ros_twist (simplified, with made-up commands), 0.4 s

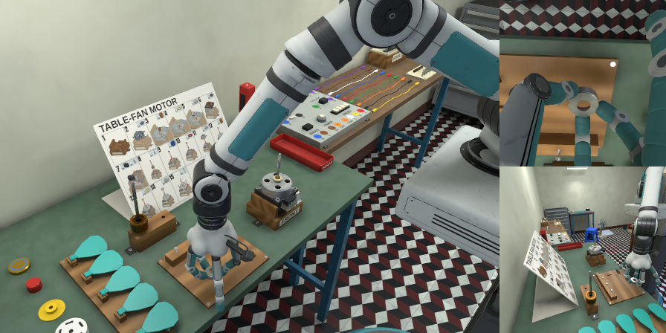R 445 418 65, 0 0 -100, 79 61 0, 27, tips 0 -21 146, 93 -30 143, 13 18 146, -13 18 147, -95 -31 143. Base. Camera 4 819 761, 54 -62 -57, -74 -68 4

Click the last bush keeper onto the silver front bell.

twist: {linear: {x: 0.034, y: -0.146, z: 0.166}, angular: {x: 0.00, y: 0.00, z: -0.02}}
gripper: {position: 0.012}
thumb: {thumb_x: 0.000, thumb_y: 0.000, thumb_z: 0.000}
index: {index_x: 0.000, index_y: 0.000, index_z: 0.000}
middle: {middle_x: 0.000, middle_y: 0.000, middle_z: 0.000}
ring: {ring_x: 0.000, ring_y: 0.000, ring_z: 0.000}
little: {little_x: 0.000, little_y: 0.000, little_z: 0.000}
cmd_vel: {linear: {x: 0.000, y: 0.000}, angular: {z: 0.000}}
